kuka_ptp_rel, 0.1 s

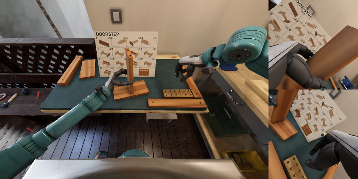R joints 79 65 -62 126 71 -74 35, 456 -226 201, 0 0 -100, 90 43 0, 6, tips 15 31 125, 16 62 125, 6 44 74. L joints 24 34 -44 115 -10 -17 136, 498 29 165, 26 -97 0, -97 -26 0, 68, tips 14 -5 124, 22 -88 126, 4 -89 125. Torso joints 335. Base. Head 0 52. Camera 134 0 509, 62 0 -78, 0 -100 0

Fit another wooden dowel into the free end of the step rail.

R: PTP_REL {A1 -3.13, A2 0.66, A3 -1.89, A4 -0.10, A5 -3.69, A6 3.54, A7 0.40}
R: GRIP(7.1)
L: PTP_REL {A1 -0.03, A2 0.02, A3 0.02, A4 0.08, A5 -0.02, A6 -0.03, A7 0.00}
L: GRIP(53.7)
